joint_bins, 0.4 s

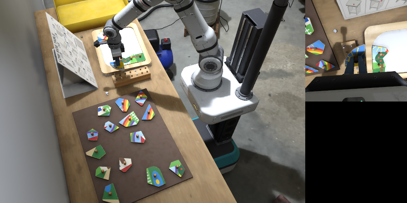R joints 31 24 112 0 44 -25, 473 -245 997, -1 1 -100, -10 -100 -1, 11. Torso joints 543. Base. Camera 652 827 2078, -20 -56 -80, -94 34 -1

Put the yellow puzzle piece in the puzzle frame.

154 156 85 129 143 124 1 128 128 128 128
